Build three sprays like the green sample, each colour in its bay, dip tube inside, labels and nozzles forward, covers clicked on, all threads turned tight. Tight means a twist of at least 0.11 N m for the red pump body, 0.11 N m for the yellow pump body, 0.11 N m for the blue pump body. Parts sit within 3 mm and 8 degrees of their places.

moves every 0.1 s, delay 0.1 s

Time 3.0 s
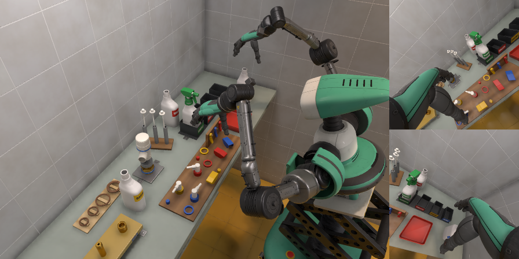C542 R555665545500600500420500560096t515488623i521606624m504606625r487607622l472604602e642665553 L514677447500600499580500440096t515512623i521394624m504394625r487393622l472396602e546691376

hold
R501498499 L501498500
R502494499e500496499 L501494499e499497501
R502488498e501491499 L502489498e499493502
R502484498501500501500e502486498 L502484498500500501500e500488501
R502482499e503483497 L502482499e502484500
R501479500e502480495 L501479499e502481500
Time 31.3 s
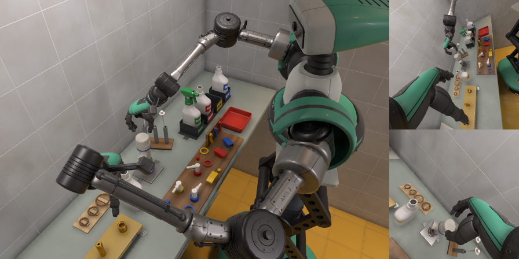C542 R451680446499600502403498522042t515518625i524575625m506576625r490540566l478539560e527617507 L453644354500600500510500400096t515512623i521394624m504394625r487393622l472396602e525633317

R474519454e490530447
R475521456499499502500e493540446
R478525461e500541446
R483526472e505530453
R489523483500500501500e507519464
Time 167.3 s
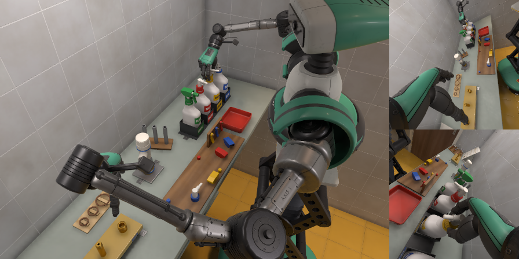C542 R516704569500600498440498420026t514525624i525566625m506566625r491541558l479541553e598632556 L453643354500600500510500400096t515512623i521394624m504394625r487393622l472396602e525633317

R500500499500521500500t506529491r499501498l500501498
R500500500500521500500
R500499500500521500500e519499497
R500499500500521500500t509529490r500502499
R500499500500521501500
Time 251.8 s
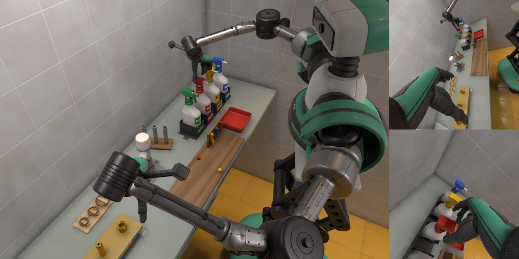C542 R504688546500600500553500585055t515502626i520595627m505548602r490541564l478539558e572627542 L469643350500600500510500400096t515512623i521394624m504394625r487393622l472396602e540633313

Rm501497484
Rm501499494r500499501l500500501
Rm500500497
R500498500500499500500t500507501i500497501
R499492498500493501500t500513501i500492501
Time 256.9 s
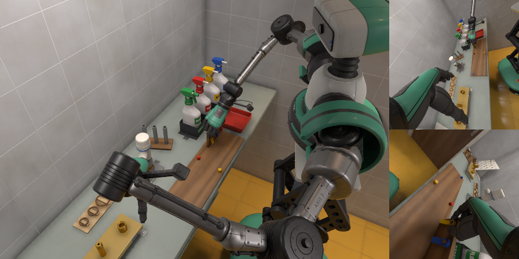C542 R517732493477596513450500413005t515531624i516560626m506544574r490540566l479539560e594637550 L469643350500600500510500400096t515512623i521394624m504394625r487393622l472396602e540633313

Rt501508498i501492497r500500497l501500497
Rt501509498i501492498m500500497r500500497
Rm500500497r500500497l501501497
Rm500500497r500500497
Rm500500497r500500497l500500498
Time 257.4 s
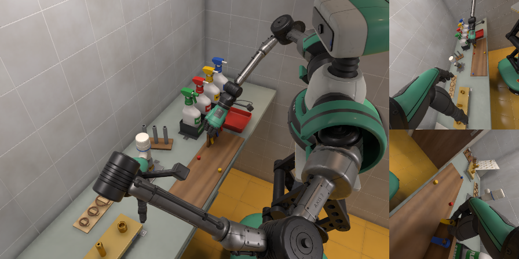C542 R517732493477596513450500413004t515532624i516559626m506544571r490540563l479540557e594637550 L469643350500600500510500400096t515512623i521394624m504394625r487393622l472396602e540633313

Rm500500497r500500497l500500498
R500501500
R501501499m500500497r500501497l500501498
R506501497
R511501494m500500497l500501498
R515500492m500500497r499501499
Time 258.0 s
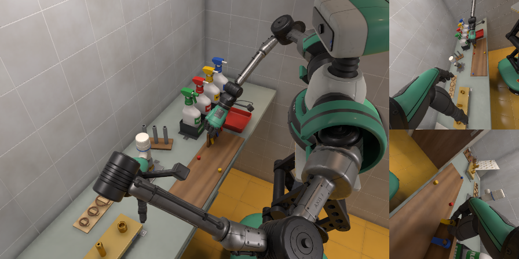C542 R518732492477596513450500413005t515532624i516559626m506544566r490541558l479541553e594637551 L469643350500600500510500400096t515512623i521394624m504394625r487393622l472396602e540633313

R519499492
R527493498501500500500
R535486508502499499500m500501499r500501499l500501499
R535478521502499499500
R530473533502500499500
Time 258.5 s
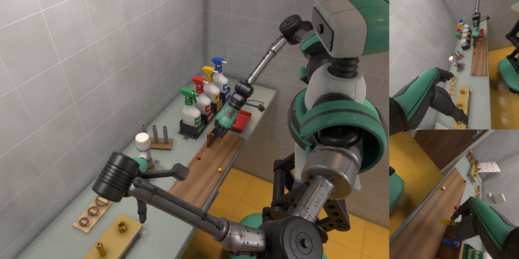C542 R531729491477596515451501413005t515532624i516559626m506545563r490542557l478542551e606637552 L468644350500600500510500400096t515512623i521394624m504394625r487393622l472396602e540633313

R525472540502500498500
R520472543502499498500
R515472545
R512472547501499499500
R509472549502499498500
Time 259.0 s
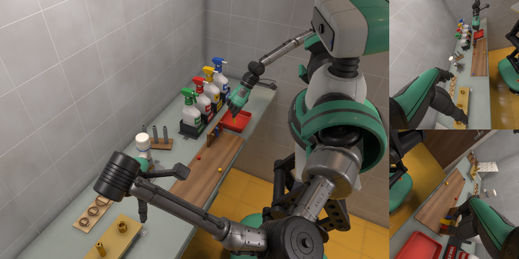C542 R543716509479596518451505413005t515532624i516559626m506545562r490542556l478542551e636633548 L469643350500600500510500400096t515512623i521394624m504394625r487393622l472396602e540633313

R506472550502499498500
R501474551502499498500
R495476551502499499500
R488478550502499499500
R482480549502500499500
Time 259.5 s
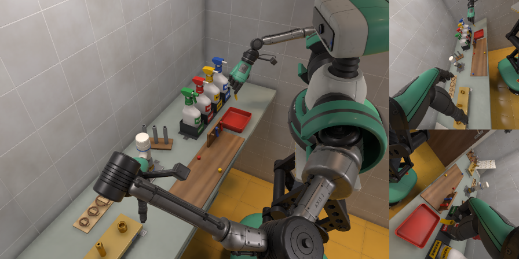C542 R547702535481596520453509412005t515532624i516559626m506545562r490542556l478542551e645632545 L469643350500600500510500400096t515512623i521394624m504394625r487393622l472396602e540633313

R474485545503500498500
R469491539
R469495529502499499500
R474498520
R485500510502500500500
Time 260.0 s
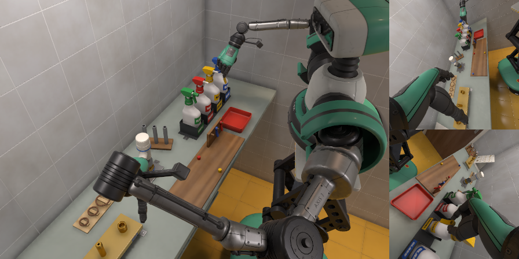C542 R533694560483596523454512412005t515532624i516559626m506545562r490542556l478542551e629631551 L469643350500600500510500400096t515512623i521394624m504394625r487393622l472396602e540633313

hold
hold
hold
R500498499501501499500
R499498498
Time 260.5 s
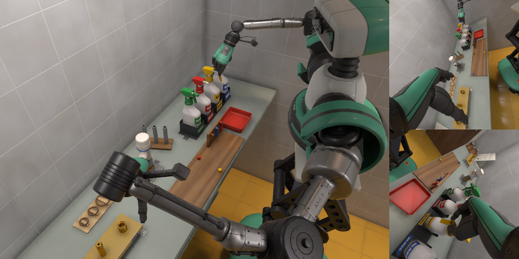C542 R529694562483595524454514412005t515532624i516559626m506545562r490542556l478542551e625631551 L469643350500600500510500400096t515512623i521394624m504394625r487393622l472396602e540633313

R497499499
R495500502
R493499504
R493499504
R496500502
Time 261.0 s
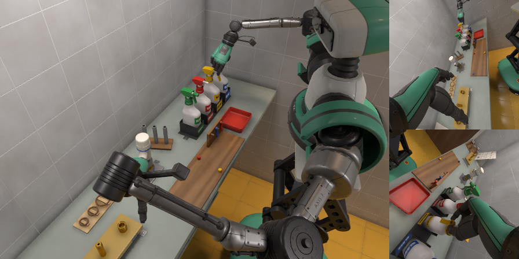C542 R527693563484595525454515413005t515532624i516559626m506545562r490542556l478542551e623631552 L469643350500600500510500400096t515512623i521394624m504394625r487393622l472396602e540633313

hold
hold
hold
R503500498
R506500497
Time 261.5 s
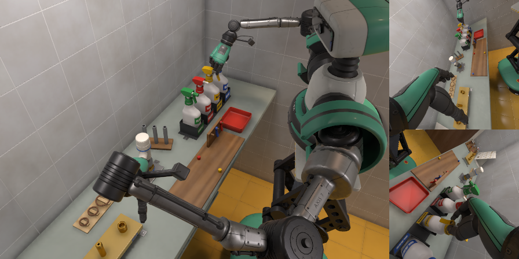C542 R526694563484595525454515413005t515532624i516559626m506545562r490542556l478542551e621630552 L469643350500600500510500400096t515512623i521394624m504394625r487393622l472396602e540633313

R507500497
R507500496
R505500497
hold
hold
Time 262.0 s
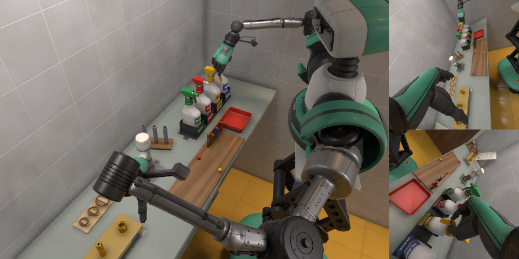C542 R529694562484595525454515413005t515532624i516559626m506545562r490542556l478542551e625631551 L469643350500600500510500400096t515512623i521394624m504394625r487393622l472396602e540633313

Rt502509497r500501500
hold
hold
hold
hold
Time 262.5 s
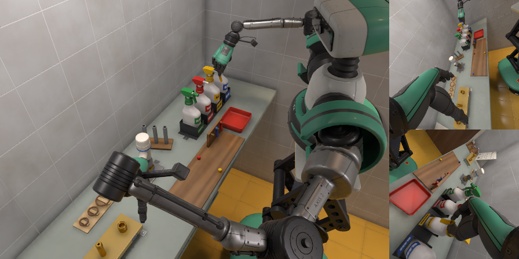C542 R529694562484595525454515413005t516532624i516559626m506545562r490543556l478542551e625631551 L469643350500600500510500400096t515512623i521394624m504394625r487393622l472396602e540633313

hold
R499500500501503500500
R498500500501505500500t500508498
R497499501
R495499503
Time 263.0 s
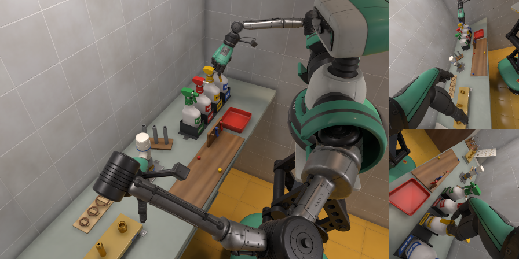C542 R529694562485595526450516415005t516532624i516559626m506545562r490543556l478542551e625631551 L469643350500600500510500400096t515512623i521394624m504394625r487393622l472396602e540633313

R493500504
R493500504
hold
R499499501
hold
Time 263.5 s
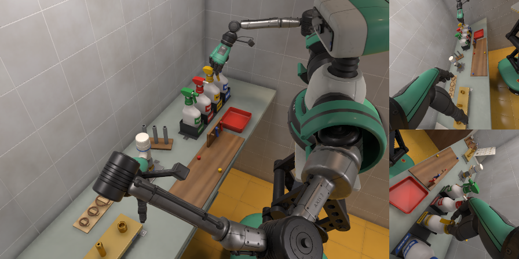C542 R526694563485595526450516415005t516532624i516559626m506545562r490543556l478542551e622631552 L469643350500600500510500400096t515512623i521394624m504394625r487393622l472396602e540633313

hold
hold
R499499500
R497499502
R494499504
R493500504
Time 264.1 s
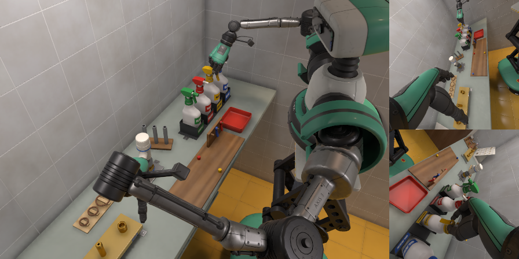C542 R526694564485595527450516415005t516532624i516559626m506545562r490543556l478542551e622630552 L469643350500600500510500400096t515512623i521394624m504394625r487393622l472396602e540633313

R493500504
R496500503
R498501501
hold
hold
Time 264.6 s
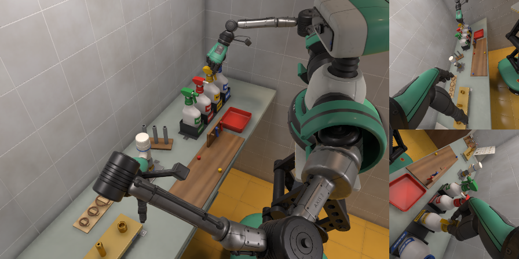C542 R523694565485595526450516415005t516532624i516559626m506545562r490543556l478542551e618630552 L469643350500600500510500400096t515512623i521394624m504394625r487393622l472396602e540633313

hold
Rt500504499i501496499
Rt500499500i500499500
Ri500501500
Rt500499500i499502500
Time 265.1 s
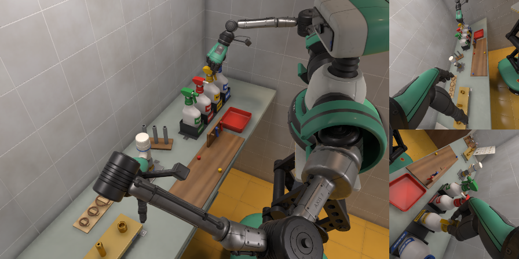C542 R523694565485595526450516415007t516530624i516560626m506545562r490543556l478542551e618630552 L469643350500600500510500400096t515512623i521394624m504394625r487393622l472396602e540633313

Rt500498500i499503500
Rt500497500
Rt500494500i500507499m500499504r500498503l500498503
Rt500496500r500497504l500499503
Rt499499500m500499508r500498506l500499503
Ri500501500m500500505l501498504
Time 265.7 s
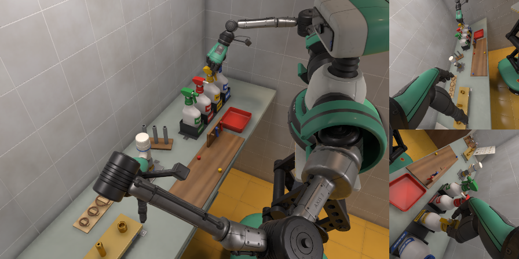C542 R523694565485595526450516415015t516525624i515567625m506544565r490541559l478541553e618630552 L469643350500600500510500400096t515512623i521394624m504394625r487393622l472396602e540633313

R501494498m500500504
R503483495m500500502r500500502l501499503
R504478489t500501500i500499500m500500504r500500503l500500503
R504482482499500500500t500506499i500495499m500500502r500500502l500500501
R503490472498500501500t500501500i500498500m500500502r500500502l500500502
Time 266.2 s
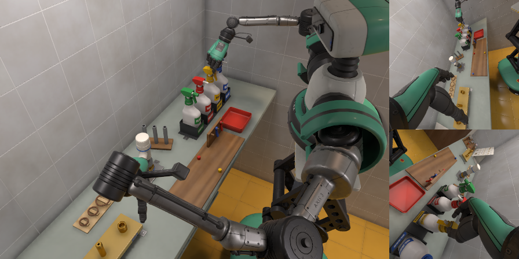C542 R524690564485595527450516415015t515526624i515568625m507544571r490540564l479539557e621630552 L469643350500600500510500400096t515512623i521394624m504394625r487393622l472396602e540633313

R503499460496500501500t500505499i500495499m500500499r500500499l501500500
R503508453496500501500t500497501i500502501m500500501r500500501l500500501
R502514451496500502500
R502519452496500502500l500500501
R502523454495499502500t500499500
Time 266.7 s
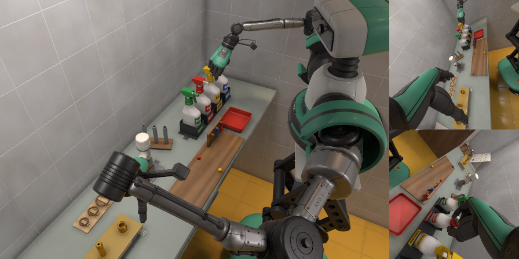C542 R525689542483596522450510414012t515528624i515566626m507544574r490540566l478539559e626630551 L469643350500600500510500400096t515512623i521394624m504394625r487393622l472396602e540633313

R502526456495499502500
R501528458496500503500
R501530459497500502500
R501533460497499501500
R500535463498499501500
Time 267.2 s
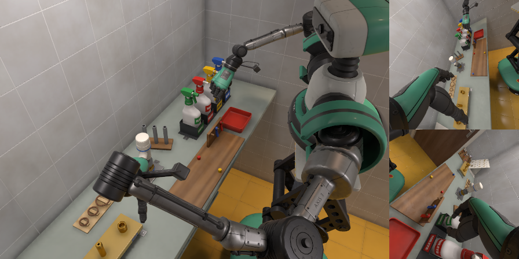C542 R525703519479597515450503414013t515527624i515567626m507544574r490540566l479539560e623632552 L469643350500600500510500400096t515512623i521394624m504394625r487393622l472396602e540633313

R499535467e476505503
R500532473e474504501
R499527482
R499520490
hold
